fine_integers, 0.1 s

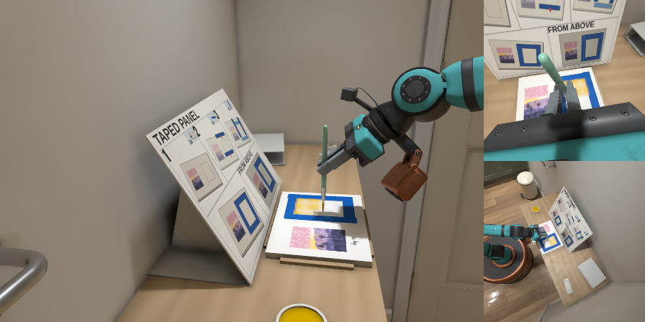R 529 179 130, 63 39 -67, 62 -77 14, 10. Camera 94 714 409, 75 -56 -36, -61 -79 -6
52934,17863,12977,-25604,-9930,-11969,1004

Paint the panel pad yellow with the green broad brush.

52976,17817,12521,-25601,-9929,-11964,4
